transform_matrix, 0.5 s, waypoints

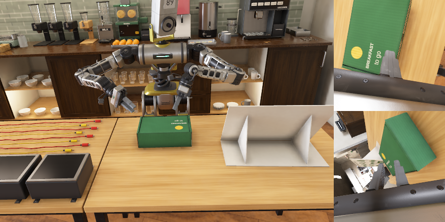R 479 -154 156, 47 73 -49, -36 -35 -86, 22. L 448 61 136, 26 -42 -87, -96 0 -29, 0. Base. Camera 1588 48 702, -89 -2 -46, 0 100 -4
right matrix: 0.809 -0.356 0.468 0.479 -0.580 -0.354 0.734 -0.154 -0.095 -0.865 -0.493 0.156; gripper: 0.022
left matrix: -0.118 -0.958 0.263 0.448 -0.907 -0.003 -0.421 0.061 0.404 -0.288 -0.868 0.136; gripper: 0.000
base: 0.000 0.000 0.000

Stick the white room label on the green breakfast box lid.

right matrix: 0.809 -0.356 0.468 0.479 -0.580 -0.355 0.733 -0.154 -0.095 -0.864 -0.494 0.156
left matrix: -0.154 -0.927 0.343 0.426 -0.905 -0.007 -0.425 0.197 0.396 -0.376 -0.838 0.137; gripper: 0.036
